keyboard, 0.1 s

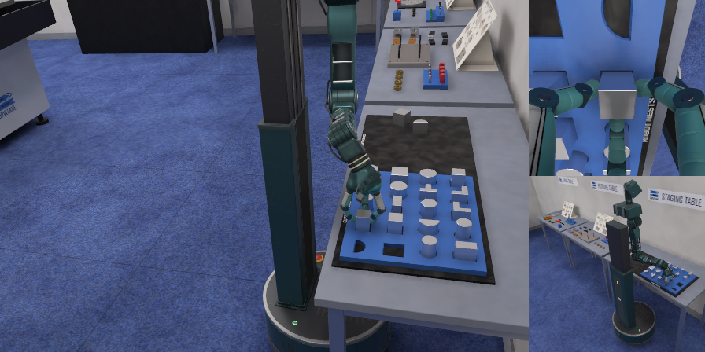R 202 824 1114, 0 100 0, -70 0 72, 37, tips 0 -28 152, 25 14 152, -20 12 151. Base. Camera 1708, -5 51 86, 100 10 0

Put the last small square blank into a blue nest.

> f1 x15
